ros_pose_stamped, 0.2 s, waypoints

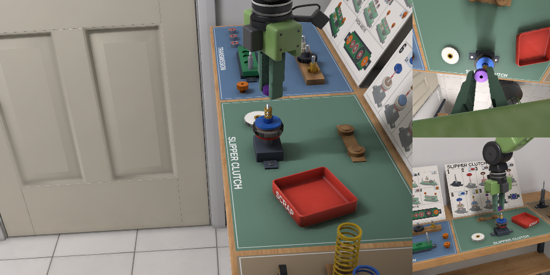R 960 123 114, 0 0 -100, -8 -100 0, 24. Camera 512 -548 534, 36 77 -53, 89 -46 -6
pose: {position: {x: 0.9595, y: 0.1231, z: 0.1138}, orientation: {x: -0.999, y: 0.039, z: 0.001, w: 0.001}}
gripper: {position: 0.0240}

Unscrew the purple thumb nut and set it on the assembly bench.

pose: {position: {x: 0.9918, y: 0.1421, z: 0.1050}, orientation: {x: -0.999, y: 0.040, z: 0.001, w: 0.000}}
gripper: {position: 0.0122}
